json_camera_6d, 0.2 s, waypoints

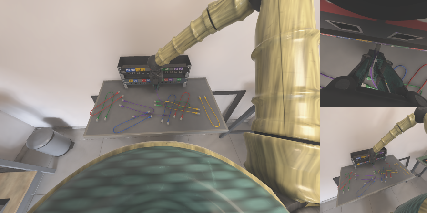R -25 -151 845, 1 41 91, 100 7 -5, 11. Base. Head -3 54. Camera 673, 0 -59 -81
{"arm": {"position": [-0.025, -0.151, 0.845], "rotation": [0.087, -0.910, 0.406, 0.996, 0.075, -0.046], "gripper": 0.011}, "base": [0.000, 0.000, 0.000], "head": [-0.048, 0.940]}

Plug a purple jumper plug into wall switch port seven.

{"arm": {"position": [-0.019, -0.157, 0.841], "rotation": [-0.005, -0.867, 0.498, 1.000, -0.003, 0.006], "gripper": 0.000}, "base": [0.000, 0.000, 0.001], "head": [-0.048, 0.939]}
